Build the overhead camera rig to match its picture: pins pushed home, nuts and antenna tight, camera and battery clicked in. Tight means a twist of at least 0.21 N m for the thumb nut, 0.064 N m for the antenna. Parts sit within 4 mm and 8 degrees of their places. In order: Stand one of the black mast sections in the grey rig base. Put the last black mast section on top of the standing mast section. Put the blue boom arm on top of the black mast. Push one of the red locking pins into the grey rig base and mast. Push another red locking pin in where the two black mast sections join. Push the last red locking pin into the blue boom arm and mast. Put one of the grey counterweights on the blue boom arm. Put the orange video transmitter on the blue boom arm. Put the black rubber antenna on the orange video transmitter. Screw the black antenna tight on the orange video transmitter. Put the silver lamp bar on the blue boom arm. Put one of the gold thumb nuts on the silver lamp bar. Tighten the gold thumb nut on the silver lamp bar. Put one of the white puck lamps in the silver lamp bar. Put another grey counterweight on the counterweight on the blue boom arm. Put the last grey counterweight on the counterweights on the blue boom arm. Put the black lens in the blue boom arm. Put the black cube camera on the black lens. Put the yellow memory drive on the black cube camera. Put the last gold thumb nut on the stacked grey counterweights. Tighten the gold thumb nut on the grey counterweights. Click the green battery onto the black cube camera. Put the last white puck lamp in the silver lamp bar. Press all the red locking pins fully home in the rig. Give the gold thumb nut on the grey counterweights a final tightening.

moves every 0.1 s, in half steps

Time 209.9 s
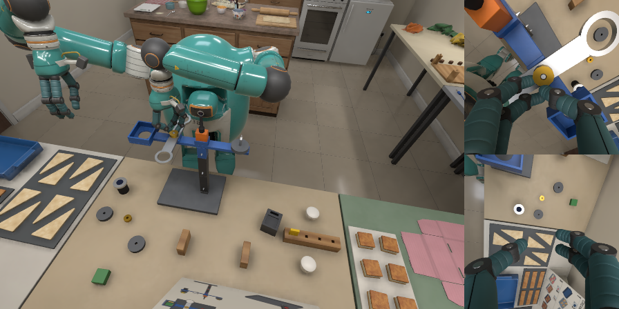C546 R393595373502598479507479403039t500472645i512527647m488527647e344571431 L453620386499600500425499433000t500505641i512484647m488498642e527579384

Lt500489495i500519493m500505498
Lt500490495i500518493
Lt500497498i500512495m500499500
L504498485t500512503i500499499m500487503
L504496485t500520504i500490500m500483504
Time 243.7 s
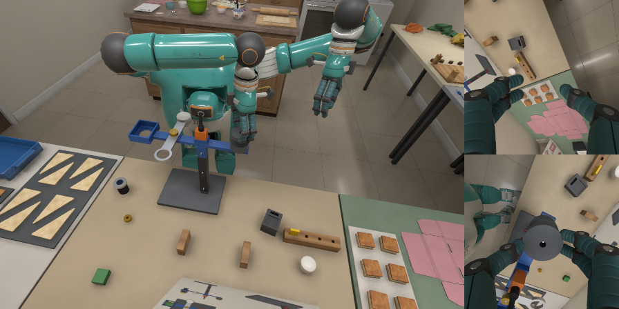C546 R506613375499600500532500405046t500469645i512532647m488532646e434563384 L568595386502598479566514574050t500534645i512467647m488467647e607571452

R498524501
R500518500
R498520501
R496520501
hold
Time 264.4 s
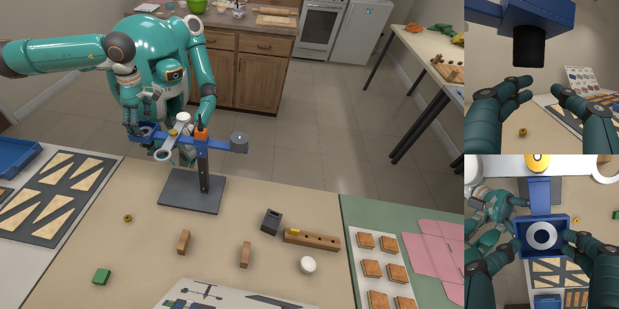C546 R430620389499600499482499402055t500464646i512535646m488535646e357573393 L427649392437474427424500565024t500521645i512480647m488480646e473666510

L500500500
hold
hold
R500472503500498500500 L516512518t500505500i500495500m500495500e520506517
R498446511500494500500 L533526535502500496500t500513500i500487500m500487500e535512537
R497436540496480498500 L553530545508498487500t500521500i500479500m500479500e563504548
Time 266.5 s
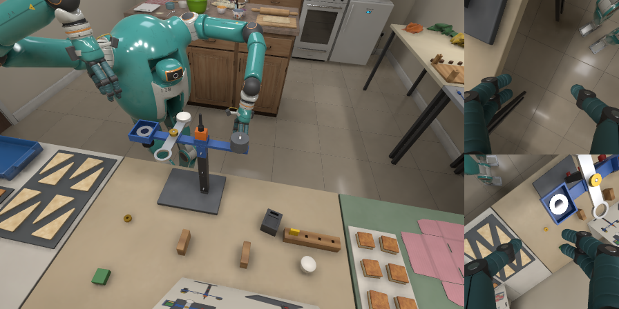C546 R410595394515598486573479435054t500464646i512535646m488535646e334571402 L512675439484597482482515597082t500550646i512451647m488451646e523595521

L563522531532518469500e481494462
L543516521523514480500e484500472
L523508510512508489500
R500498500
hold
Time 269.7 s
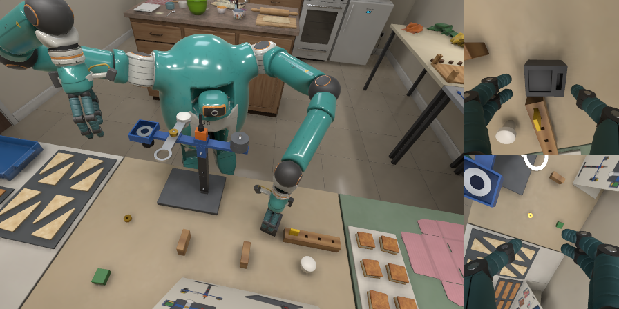C546 R416595357506598481529480407054t500464646i512535646m488535646e355571403 L539679344500600501545500589082t500550646i512451647m488451646e571595406

hold
hold
hold
hold
hold
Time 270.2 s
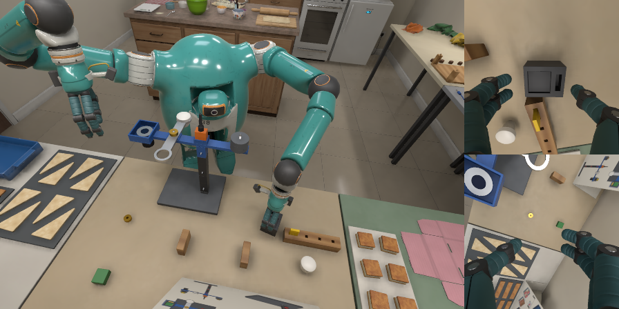C546 R416595358506598481530480407054t500464646i512535646m488535646e355571403 L539679345500600500545500589082t500550646i512451647m488451646e571595407

hold
hold
hold
L500502500
L505514504500496500500
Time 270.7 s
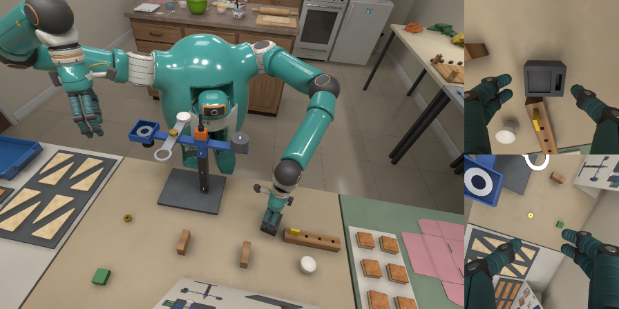C546 R416595358506598480530480407054t500464646i512535646m488535646e355571403 L539679345500600500545500589082t500550646i512451647m488451646e571595407

L509532506500494500500
L508540504
L503538500500498500500t500494500i500504500m500505500
L500532500t500493500i500505500
L500528500m500505500
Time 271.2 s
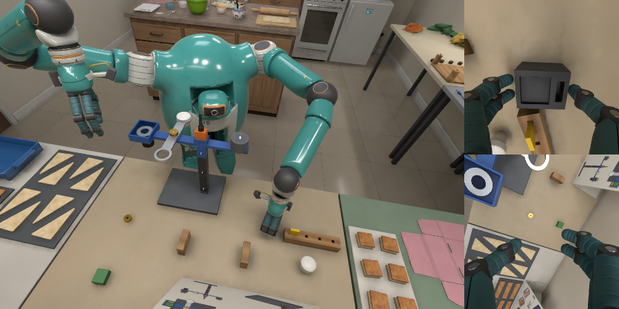C546 R416595358506598480530480407054t500464646i512535646m488535646e355571403 L540689345500600501542500591073t500545646i512454647m488455646e572600406

L500516500t500498500i500505500m500505500
L500506500i500505500m500505500
Lt500497500i500505500m500505500
Lt500496500i500505500m500505500
Lt500499500i500501500m500501500
Lt500491499i500507499m500507499
Lt500481497i500514498m500515498
Lt500474495i500520497m500520497
L501500502
Lt500474495i500521497m500521497
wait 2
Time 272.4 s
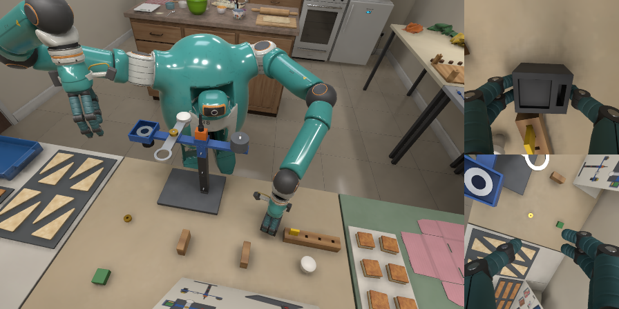C546 R416595358506598480530480407054t500464646i512535646m488535646e355571403 L540690346500600500542500591064t500541645i512460646m488460646e571602406

L501478502
L503458500
L500438497e505458506
L499434498e504456505
L500428497e505456506
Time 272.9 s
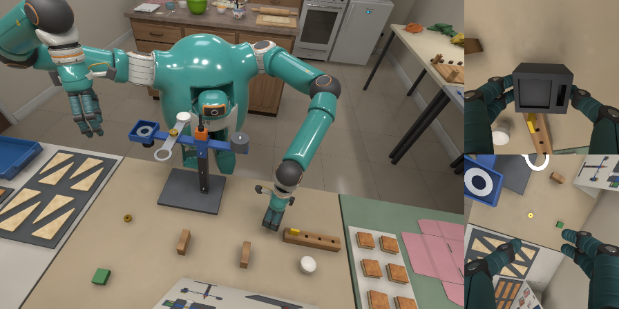C546 R416595358506598480530479407054t500464646i512535646m488535646e355571403 L541679346500600500542500591064t500541645i512460647m488460646e573594408

L500432500
L500440500
L500458500
L499478498
hold
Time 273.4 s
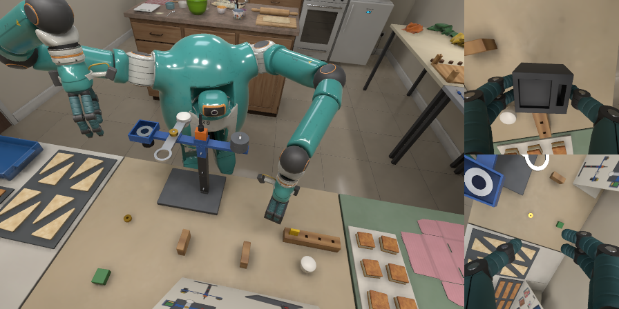C546 R416595358506598480529479407054t500464646i512535646m488535646e355571403 L540666346500600500542500591064t500541645i512460647m488460646e574587409

hold
hold
B500500499
B505502490
B513505473
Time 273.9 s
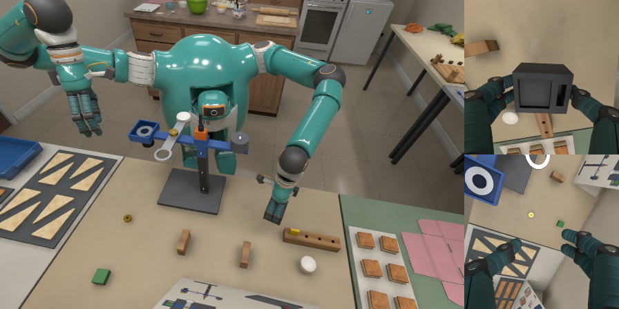C546 R414595359506598480528479406054t500464646i512535646m488535646e355571404 L539666344500600500544500590064t500541645i512460647m488460646e574587408

B521507455
L502502496 B527508444
B529509441
B526509446
B519507458
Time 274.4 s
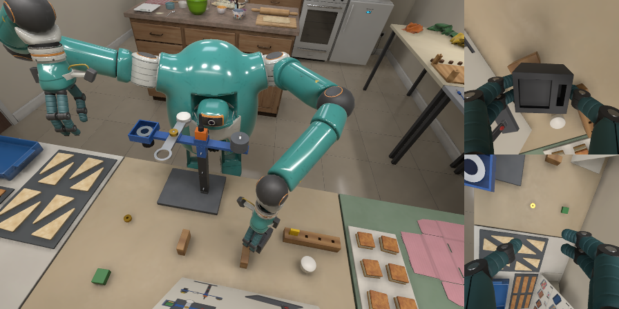C546 R403595360502598480509480402054t500464646i512535646m488535646e353571416 L522666320500600501561499579064t500541645i512460647m488460646e569587378

B511504476
hold
hold
hold
hold
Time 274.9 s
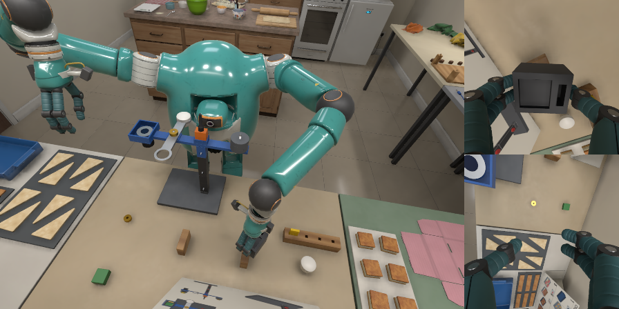C546 R401595361501598479506479402054t500464646i512535646m488535646e353571419 L519666318500600500563500578064t500541645i512460647m488460646e567587372

L502500499
hold
hold
hold
L484476512500496500500
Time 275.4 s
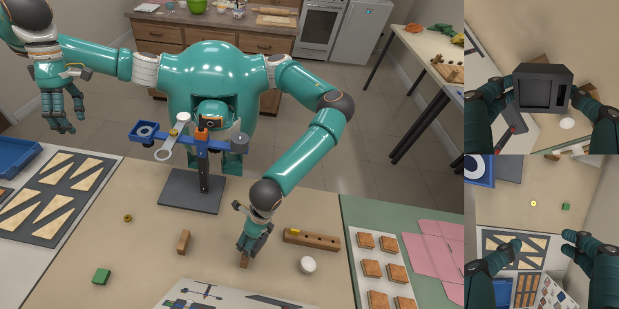C546 R401595361501598480506480402054t500464646i512535646m488535646e353571419 L519666319500600501563500578064t500541645i512460647m488460646e567587372

L466452525500494500500
L450426537500492500500
L443412547500488500500
L435404551500486500500e475436514
L434404552500488500500e468436514
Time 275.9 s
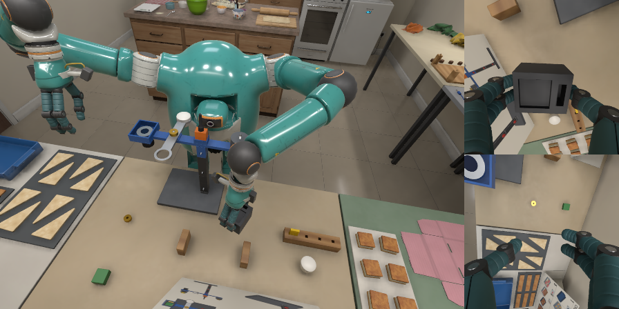C546 R401595361501598480506480402054t500464646i512535646m488535646e353571419 L504644330500600500555500584064t500541645i512460647m488460646e564575374

L433404550500488500500e464440515
L435406551502488499500e464444515
L434404552502486499500e458446517
L432408553500486500500e454448519
L429410555500486500500e450448523
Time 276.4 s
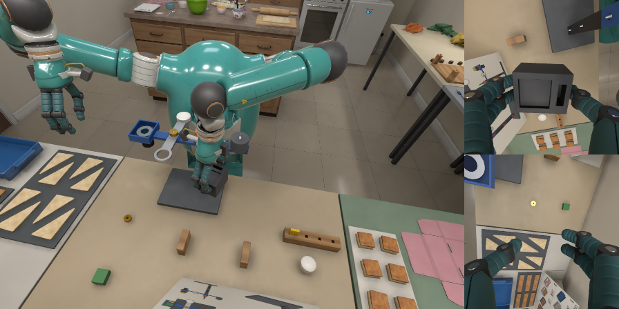C546 R401595361501598479506479402054t500464646i512535646m488535646e353571419 L486619344500600500544500590064t500541645i512460647m488460646e553560379

L424420559500486500500e442454523
L417430562500488500500e438460524
L413436567500488500500e430462527
L409454573501486502500e426470525
L405464573500486500500e423474530
